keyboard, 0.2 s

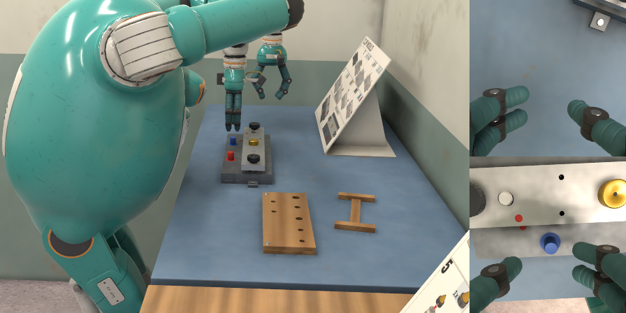R 3 446 1501, -1 100 -2, -3 -2 -100, 44, tips 0 -31 146, 12 29 146, -12 29 147. L 113 415 1697, 0 100 0, -97 0 -23, 34, tips 0 26 145, 12 -24 146, -12 -25 146. Base. Camera 533, 1 34 94, 100 -2 0

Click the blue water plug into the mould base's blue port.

R> d1 r47 i1 e1 z7
